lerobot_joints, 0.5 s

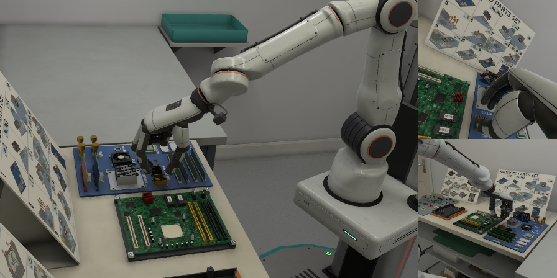R joints 21 2 119 -34 27 31, 585 -224 72, 5 -3 -100, 79 -61 5, 32, tips 21 40 177, 33 93 178, 9 93 178, -14 57 94, -30 55 85. Torso joints 357. Base. Camera 1209 690 791, -56 -66 -49, -80 60 11
{"j1.pos": 21.1, "j2.pos": 1.6, "j3.pos": 118.8, "j4.pos": -34.0, "j5.pos": 26.5, "j6.pos": 31.4, "grip.pos": 23, "thumb_x.pos": 21.5, "thumb_y.pos": 40.0, "thumb_z.pos": 177.0, "index_x.pos": 33.5, "index_y.pos": 93.0, "index_z.pos": 178.1, "middle_x.pos": 8.7, "middle_y.pos": 92.6, "middle_z.pos": 178.3, "ring_x.pos": -13.9, "ring_y.pos": 56.9, "ring_z.pos": 93.8, "little_x.pos": -30.4, "little_y.pos": 55.4, "little_z.pos": 84.7, "t1.pos": 356.5, "forward.pos": 0.0, "left.pos": 0.0, "turn_left.pos": 0.0}

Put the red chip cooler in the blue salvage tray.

{"j1.pos": 10.3, "j2.pos": 9.7, "j3.pos": 108.5, "j4.pos": -59.4, "j5.pos": 54.7, "j6.pos": 68.3, "grip.pos": 23, "thumb_x.pos": 21.5, "thumb_y.pos": 39.9, "thumb_z.pos": 177.0, "index_x.pos": 33.4, "index_y.pos": 93.6, "index_z.pos": 178.0, "middle_x.pos": 8.8, "middle_y.pos": 92.5, "middle_z.pos": 178.3, "ring_x.pos": -14.0, "ring_y.pos": 57.0, "ring_z.pos": 93.4, "little_x.pos": -30.1, "little_y.pos": 55.4, "little_z.pos": 84.8, "t1.pos": 356.5, "forward.pos": 0.0, "left.pos": 0.0, "turn_left.pos": 0.0}
